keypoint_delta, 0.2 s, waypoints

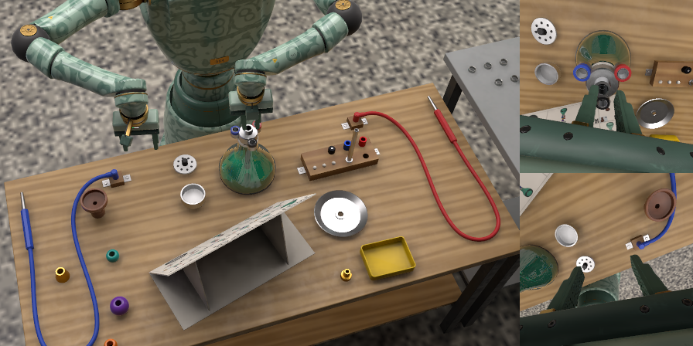R -267 1466 1038, 0 100 -1, -100 0 -9, 68. L 20 1477 1122, 2 100 1, 99 -2 11, 24. Base. Camera 1719, 3 84 55, 100 -3 0

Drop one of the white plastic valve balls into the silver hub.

R502500501497500500497499498 L541490500501499493500499506 B500500500
